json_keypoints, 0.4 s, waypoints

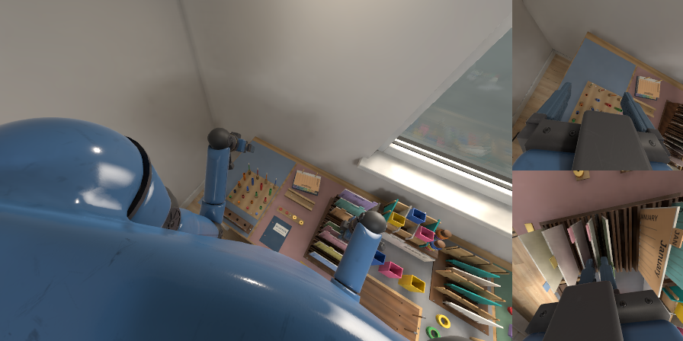R 389 -256 900, 0 0 -100, 99 -14 0, 14. L 510 300 1084, 57 0 -82, 13 -99 9, 94. Base. Camera 92 29 1695, 47 22 -86, 43 -90 0
{"right": {"points": [388.2, -255.5, 1019.6, 371.8, -253.3, 899.6, 405.2, -258.1, 899.7]}, "left": {"points": [441.9, 299.8, 1182.4, 517.2, 243.5, 1088.5, 502.7, 356.1, 1078.6]}, "base": [0.0, 0.0, 0.000]}

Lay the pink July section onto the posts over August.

{"right": {"points": [388.0, -255.5, 1020.1, 378.5, -254.3, 900.0, 398.3, -257.2, 900.1]}, "left": {"points": [441.9, 299.8, 1182.4, 517.1, 243.5, 1088.6, 502.7, 356.1, 1078.6]}}
